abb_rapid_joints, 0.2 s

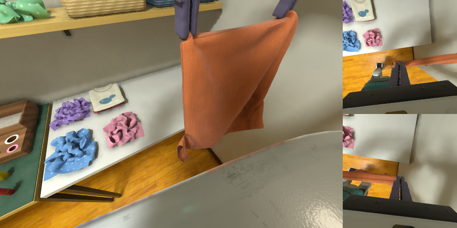R joints 164 51 -125 92 -61 115 21, 370 -372 1257, 12 -19 -97, 15 -97 21, 4. L joints 134 -7 -78 64 -56 103 91, 334 -121 1257, 11 -13 -99, 15 -98 14, 3. Torso joints 349. Base. Head -20 52. Camera 138 -25 1312, 58 -21 -79, -34 -94 0
T_ROB_R: MoveAbsJ [163.6,50.9,-125.4,92.2,-61.1,115.2,21.4], vmax, fine, tool0;
T_ROB_R: g_MoveTo 3.5;
T_ROB_L: MoveAbsJ [134.3,-7.2,-77.7,64.1,-55.9,103.4,91.3], vmax, fine, tool0;
T_ROB_L: g_MoveTo 3.3;
Set_torso [349.2];
Set_base [0.0,0.0,0.0];
Set_head [-19.9,52.0];

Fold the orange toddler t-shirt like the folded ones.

T_ROB_R: MoveAbsJ [163.8,50.9,-125.3,92.3,-61.0,115.4,21.6], vmax, fine, tool0;
T_ROB_R: g_MoveTo 0.4;
T_ROB_L: MoveAbsJ [134.4,-7.1,-77.5,64.3,-55.7,103.5,91.5], vmax, fine, tool0;
T_ROB_L: g_MoveTo 0.3;
Set_base [2.5,0.0,0.0];
